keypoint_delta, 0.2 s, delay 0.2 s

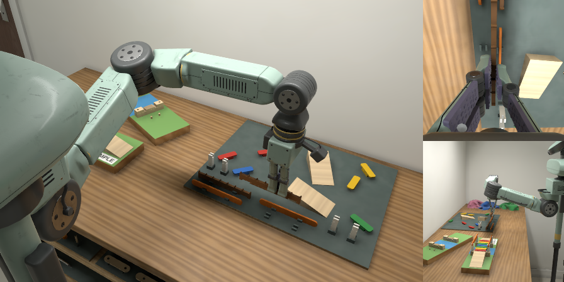R 170 593 630, 1 100 0, 53 0 85, 5. Base. Camera 693, 1 60 80, 100 -2 0

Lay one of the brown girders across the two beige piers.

R437490580500499506496500496 B500500500
